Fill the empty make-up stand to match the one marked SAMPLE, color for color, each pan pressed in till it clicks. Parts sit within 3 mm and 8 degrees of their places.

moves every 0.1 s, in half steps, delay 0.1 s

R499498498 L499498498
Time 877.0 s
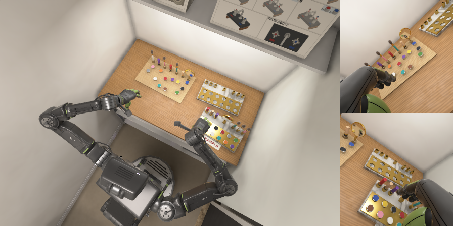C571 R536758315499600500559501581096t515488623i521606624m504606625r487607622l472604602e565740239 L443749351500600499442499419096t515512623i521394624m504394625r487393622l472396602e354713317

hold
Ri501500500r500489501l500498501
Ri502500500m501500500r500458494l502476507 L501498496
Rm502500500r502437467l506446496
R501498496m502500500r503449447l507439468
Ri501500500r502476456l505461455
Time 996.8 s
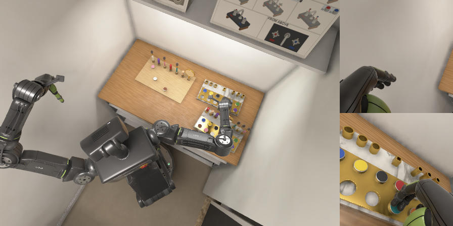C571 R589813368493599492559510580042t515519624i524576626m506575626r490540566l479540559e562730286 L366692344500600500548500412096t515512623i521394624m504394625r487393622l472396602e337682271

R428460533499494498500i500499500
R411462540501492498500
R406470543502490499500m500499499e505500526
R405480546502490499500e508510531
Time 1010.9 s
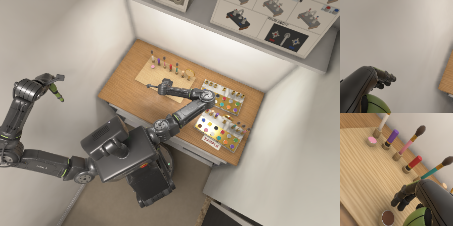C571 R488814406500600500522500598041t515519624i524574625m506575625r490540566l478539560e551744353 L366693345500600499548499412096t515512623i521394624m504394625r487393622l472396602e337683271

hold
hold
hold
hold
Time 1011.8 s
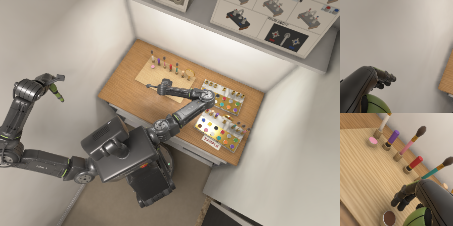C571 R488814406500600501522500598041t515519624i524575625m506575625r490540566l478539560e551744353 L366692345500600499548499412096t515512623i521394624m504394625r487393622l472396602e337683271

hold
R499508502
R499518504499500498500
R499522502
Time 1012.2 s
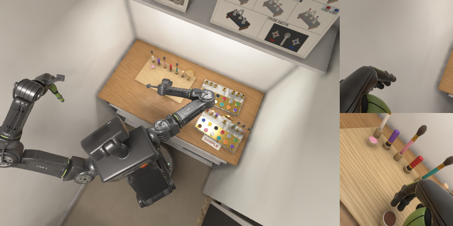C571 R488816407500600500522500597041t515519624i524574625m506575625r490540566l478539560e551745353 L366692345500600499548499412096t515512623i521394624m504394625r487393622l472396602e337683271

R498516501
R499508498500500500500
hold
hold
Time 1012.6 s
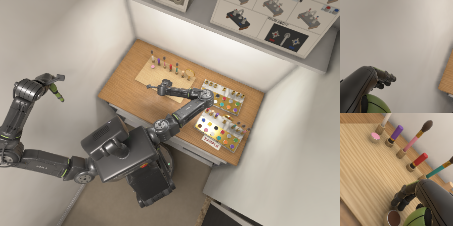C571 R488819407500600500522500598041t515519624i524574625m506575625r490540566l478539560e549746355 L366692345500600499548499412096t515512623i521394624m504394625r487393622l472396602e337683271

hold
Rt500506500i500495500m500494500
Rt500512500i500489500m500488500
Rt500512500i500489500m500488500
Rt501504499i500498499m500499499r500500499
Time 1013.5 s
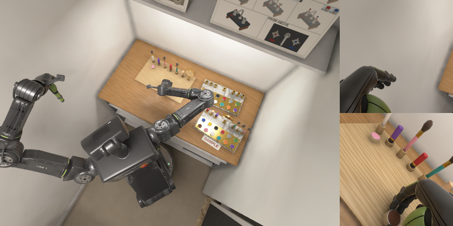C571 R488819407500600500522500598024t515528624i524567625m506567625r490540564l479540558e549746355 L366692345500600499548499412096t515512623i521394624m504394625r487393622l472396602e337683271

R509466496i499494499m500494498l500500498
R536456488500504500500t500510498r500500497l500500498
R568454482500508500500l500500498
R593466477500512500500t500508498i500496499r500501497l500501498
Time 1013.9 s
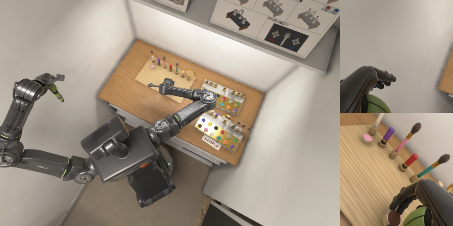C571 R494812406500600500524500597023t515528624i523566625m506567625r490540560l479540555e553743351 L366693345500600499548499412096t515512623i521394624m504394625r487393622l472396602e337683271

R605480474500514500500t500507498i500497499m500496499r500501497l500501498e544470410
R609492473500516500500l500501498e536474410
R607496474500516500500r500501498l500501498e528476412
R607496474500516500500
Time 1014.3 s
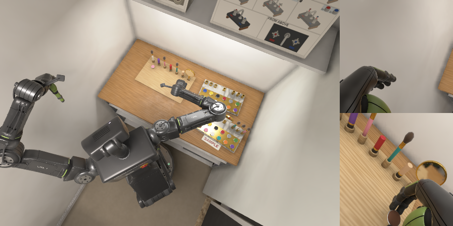C571 R516809401500600500535500594024t515528624i524566625m506567625r490541557l478541552e562736332 L366692345500600499548499412096t515512623i521394624m504394625r487393622l472396602e338683271

R609500473500514500500
R609500473500514500500
R607500476500516500500
R603504475500514500500t501509498m500495498r500501499
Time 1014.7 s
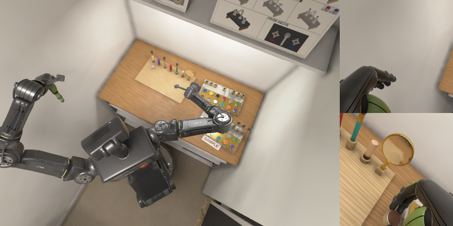C571 R540809395500600500545500589024t515528624i524566625m506567625r490542557l478542551e565730314 L366692345500600499548499412096t515512623i521394624m504394625r487393622l472396602e337683271

R593510477499512498500t501510498i499496499e501490456
R566516485499508498500m500494498
R535518493
R514512496t501510497
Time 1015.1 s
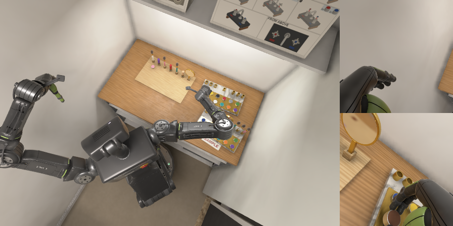C571 R557812391500600499551500586023t515528624i523566625m506567625r490543556l478542551e565727305 L366692344500600500548500412096t515512623i521394624m504394625r487393622l472396602e337683271

hold
hold
hold
hold
hold
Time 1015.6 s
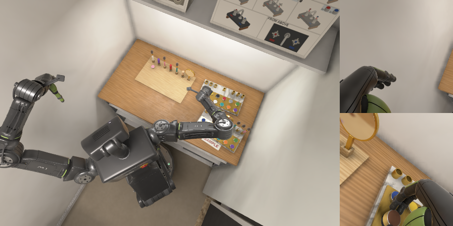C571 R558813391500600499551500586023t515528624i523566625m506567625r490543556l478542551e565728305 L366692345500600500548499412096t515512623i521394624m504394625r487393622l472396602e337683271

hold
R498498501
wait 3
R499498498
R499500496
R501504496
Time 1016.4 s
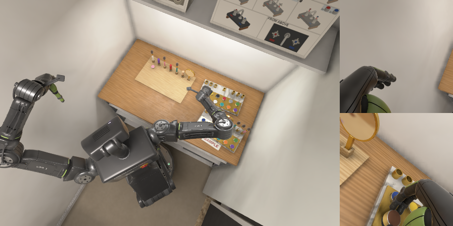C571 R558813391500600499551500586023t515528624i523566625m506567625r490543556l478542551e565728306 L366692345500600500548499412096t515512623i521394624m504394625r487393622l472396602e337683271

R499506498
R498508499
R498508499
hold
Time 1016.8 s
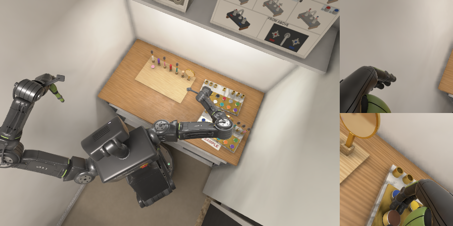C571 R558815390500600499551500586023t515528624i523566625m506567625r490543556l478542551e565728306 L366692345500600500548499412096t515512623i521394624m504394625r487393622l472396602e337683271

R498500501
hold
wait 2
Rt500505499i500498500m500497499
Rt499500500i500499500m500499500
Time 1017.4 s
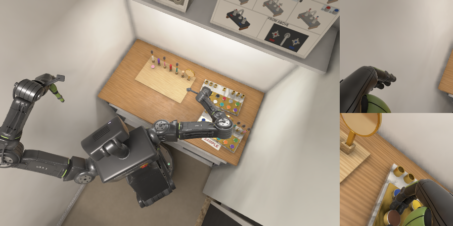C571 R558816391500600499551500586023t515528624i523566625m506567625r490543556l478542551e565729306 L366692345500600500548499412096t515512623i521394624m504394625r487393622l472396602e337683271

Rt500498500i500502500m500502500
Rt500496500i500504500m500504500
Rt500493500i500508500m500508500r500499502l500499501
Rr500497503l500500503
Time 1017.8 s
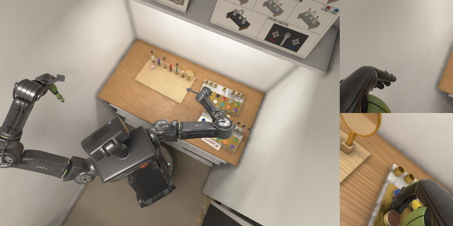C571 R558816391500600499551500586028t515525624i524568625m506569625r490543556l478542551e565729307 L366692345500600500548499412096t515512623i521394624m504394625r487393622l472396602e337683271

Rm500504500r500498506l500499504
R499498498r500499504
R499490496501500502500l501498504
R497478495499500502500r500500502
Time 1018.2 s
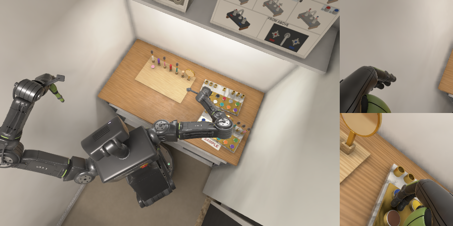C571 R558816391500600499551500586040t514520624i524574625m506575625r490540561l478541555e565729306 L366692345500600500548499412096t515512623i521394624m504394625r487393622l472396602e337683271

R490474486493500504500l501499503
R480480472486500508500t501500500r500500502
R478494471484500508500r500500502l500500502
R487508481489500505500r500500502
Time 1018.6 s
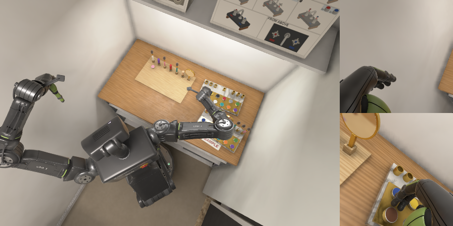C571 R556812387497600494551507586041t515519624i524575625m506575625r490540563l479539558e564725305 L366692345500600500548499412096t515512623i521394624m504394625r487393622l472396602e337683271

R494516491r500500502
R498518499
R497522497
hold
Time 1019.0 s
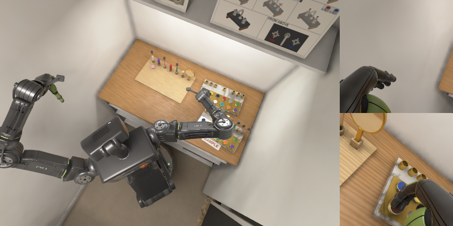C571 R555814385495599491551511585039t515519624i523573625m506573624r490540566l478539560e564724305 L366692344500600500548500412096t515512623i521394624m504394625r487393622l472396602e337683271

Ri501503501
hold
Ri501503502m500503502
R497510495495500503500t500502500i500502501m500501501
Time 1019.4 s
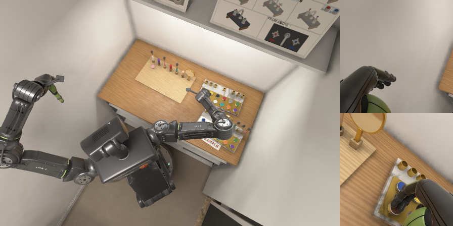C571 R555814385495600492551509585039t515519624i523573624m506573624r490540566l478539560e564725305 L366692344500600500548500412096t515512623i521394624m504394625r487393622l472396602e337683271

R497496495t500506499i500500501m500499500r500500499l500500499
R490476509t501511498i500496499m500495499r500500497l501500497
R473448532498496501500t501511498i500494499m500494499
R457428549502494499500t500508499i500495499m500495499r500500497l501501497e501504520
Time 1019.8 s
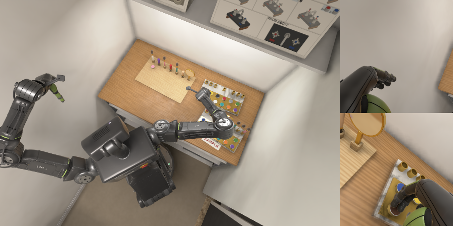C571 R554810387494599490551512585029t516527623i523571625m506571624r490540564l479539558e564723305 L367692345500600499548499412096t515512623i521394624m504394625r487393622l472396602e337683271

R449424557503494497500t499493502i500501501m500502501r500500502l500500502
R447426564503492497500t499491502l500500502
R446434568504492499500
R445440573504492499500r500500502l500500501
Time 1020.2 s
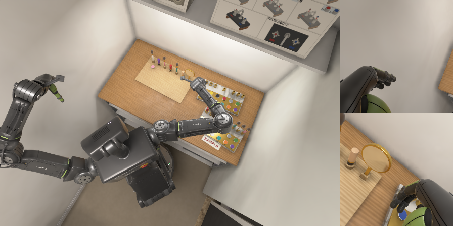C571 R543795400496600492546509588032t515524624i523571625m506571625r491540565l479539559e564725312 L366692344500600500548500412096t515512623i521394624m504394625r487393622l472396602e337683271

R441446574504490499500
R437452577506490498500
R436458579505492497500
R434466579505492497500
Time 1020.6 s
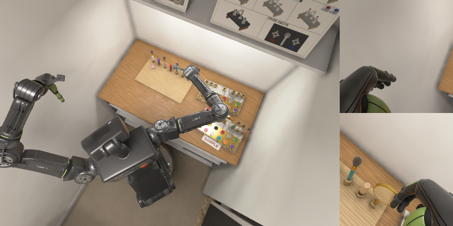C571 R531784417497600495540506591034t515522624i523571625m506572625r491540566l479539559e562730328 L366692345500600500548499412096t515512623i521394624m504394625r487393622l472396602e337683271

R433476582506490498500
R437490581506490498500
R439504576505492497500
R448510561506494498500
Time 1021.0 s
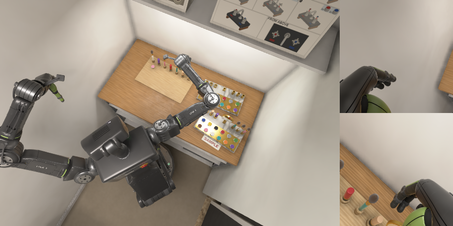C571 R517781436499600498534502594034t515522624i523571625m506572625r491540566l479539559e554739348 L366692345500600499548499412096t515512623i521394624m504394625r487393622l472396602e337683271

R465512540504496499500
R482508519
hold
hold
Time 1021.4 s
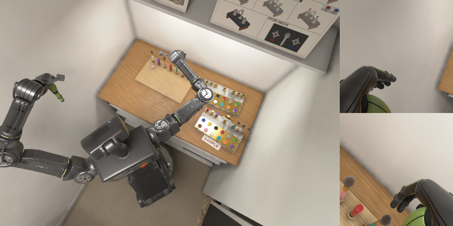C571 R511784444500600499531501595034t515522624i523571625m506572625r491540566l479539559e547745358 L366692345500600499548499412096t515512623i521394624m504394625r487393622l472396602e337683271

hold
R499498498
R499504498
R502514499502502499500
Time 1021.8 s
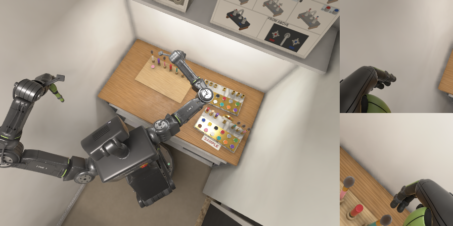C571 R511784444500600500531500595034t515522624i523571625m506572625r491540566l479539559e547745358 L366692345500600499548499412096t515512623i521394624m504394625r487393622l472396602e337683271

R504532499
R501554498
R499558498
R498544499
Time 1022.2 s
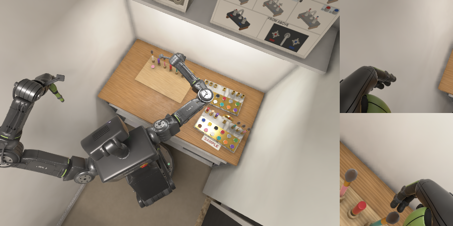C571 R511793444501600500532500595034t515522624i523571625m506572625r491540566l479539559e548746357 L366692345500600499548499412096t515512623i521394624m504394625r487393622l472396602e337683271

R498524499
R499510496
hold
hold
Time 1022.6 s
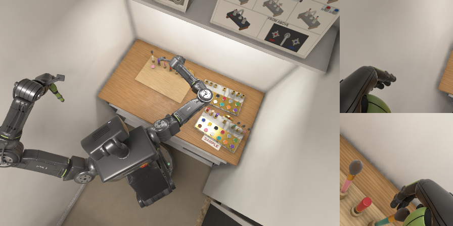C571 R511798444500600500532500595034t515522624i523571625m506572625r491540566l479539559e547747357 L366692345500600499548499412096t515512623i521394624m504394625r487393622l472396602e337683271

hold
hold
hold
R499496496
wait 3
Rt500505500i500495500m500495500
hold
Rt500505500i500495500m500495500
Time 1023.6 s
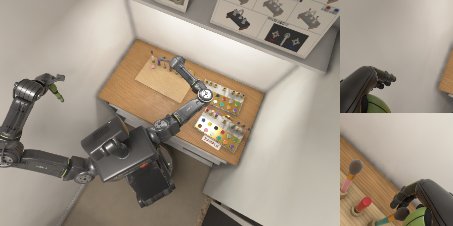C571 R511798444500600500532500595030t515524624i523569626m506569625r491540566l479539559e548747357 L366692345500600499548499412096t515512623i521394624m504394625r487393622l472396602e337683271

Rt500504500i500495500m500495500
R499496496t500504500i500495500m500495500
Rt500504500i500495500m500495500
Rt500504500i500494500m500495500
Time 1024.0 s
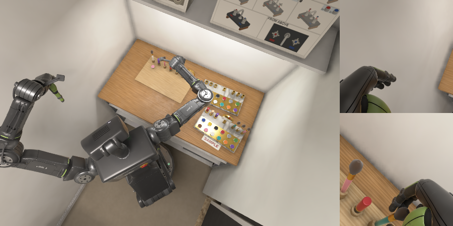C571 R511798444500600500532500595018t515530624i523563626m506563625r491540566l479539559e548747357 L366692345500600499548499412096t515512623i521394624m504394625r487393622l472396602e337683271

R499496498t500504500i500495500m500495500
Rt500504500i500494500m500495500
Rt500504500i500494500m500495500
Rt500504500i500494500m500495500
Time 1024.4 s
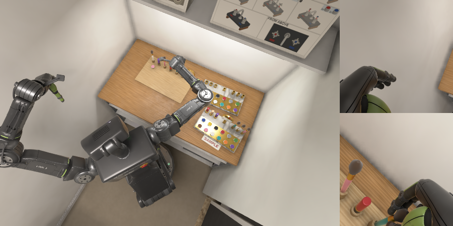C571 R511798444500600500532500595008t515534624i524556626m506557625r491540566l479539559e548747357 L366692345500600499548499412096t515512623i521394624m504394625r487393622l472396602e337683271

Rt500501499i500498499m500499499
Rt500508497i499497498m500498498r499500499l500500499
Rt501514495i499495497m500495497r500500497l500500497
Rt502516495i498493497m500493497
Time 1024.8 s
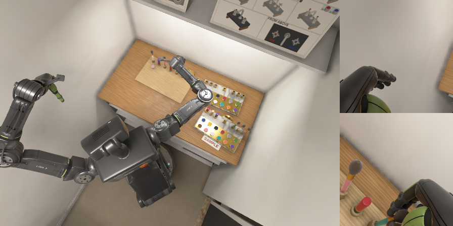C571 R511798444500600500532500595005t515535624i524554625m506556625r490540566l479539559e548747357 L366692345500600499548499412096t515512623i521394624m504394625r487393622l472396602e337683271

Rr500500497
R499488496m499492496r500500497l501501498
R499474496l501501498
R501448498r500500497l501501498
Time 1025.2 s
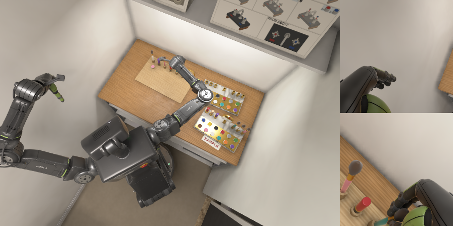C571 R511797444500600500532500595003t516537624i524554625m506556625r490540562l479540556e548747357 L366692345500600499548499412096t515512623i521394624m504394625r487393622l472396602e337683271

R505420497r500500497l500500498e504482499
R522406496
R548412495500502500500t501513495r500501497l500500498
R577436492
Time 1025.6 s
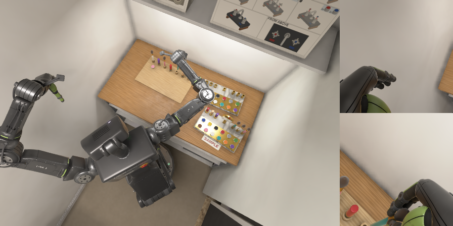C571 R515781444500600500532499595003t516537624i523554625m506556625r491540559l479540553e548743357 L366692345500600499548499412096t515512623i521394624m504394625r487393622l472396602e337683271

R597468491501504502500
R609494488500506500500r499501499l500501499
R609510484500508500500
R606516478500508500500
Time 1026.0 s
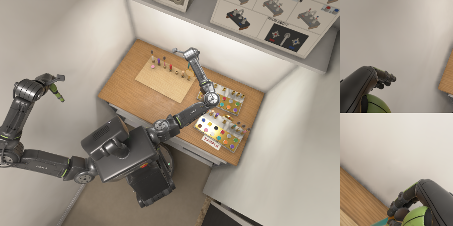C571 R536775442500600500536500593003t516537624i523554625m506556625r490541557l479541552e554739349 L366692345500600499548499412096t515512623i521394624m504394625r487393622l472396602e337683271

R604516472500506500500t500513496r500502499l500501499
R603514469502506499500
R604512464502506499500
R603510460500506500500e516488459
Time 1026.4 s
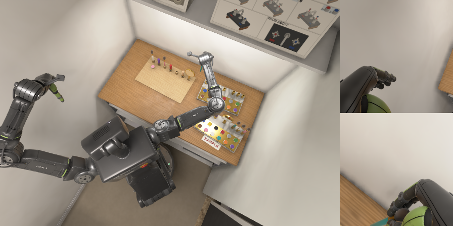C571 R559780436500600500541500591003t515537624i523554625m506556625r490543556l478542551e559734338 L366692345500600499548499412096t515512623i521394624m504394625r487393622l472396602e337683271

R602508456500506500500e514492459
R599506451500508500500
R598506447500508500500
R592504442502506499500
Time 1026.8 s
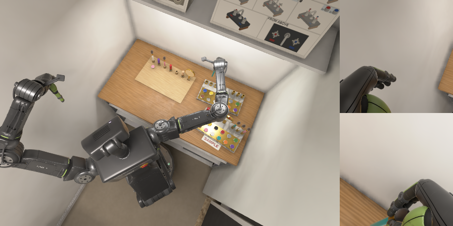C571 R581782426500600500545500589003t515537624i523554625m506556625r490543556l478542551e562732329 L366692345500600499548499412096t515512623i521394624m504394625r487393622l472396602e337683271

R591504439501506498500
R590504435500506500500
R587504431500506500500
R581504431500506500500
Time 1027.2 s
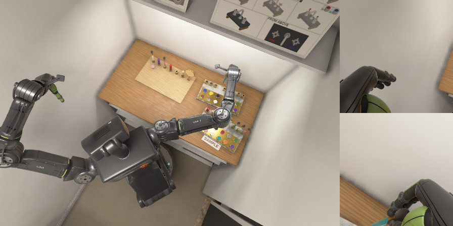C571 R601783413500600501549500587003t515537624i523554625m506556625r490543556l478542551e564730321 L366692345500600500548499412096t515512623i521394624m504394625r487393622l472396602e337683271

R575502431500506500500
R561502440
R540500456
R521500476
